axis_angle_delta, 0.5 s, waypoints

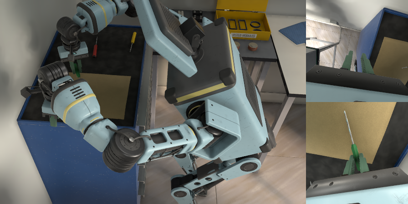R 597 -68 1022, 0 0 -100, 91 42 0, 15. L 587 258 1086, 17 1 -99, 1 -100 -1, 26. Base. Camera 221 958 1961, 3 -68 -73, -100 -7 3

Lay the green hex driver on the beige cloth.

right position: 2.3 4.0 -3.3; rotation: 0.00 -0.01 -1.00 24.9; gripper: 0.9
left position: 0.0 0.0 0.0
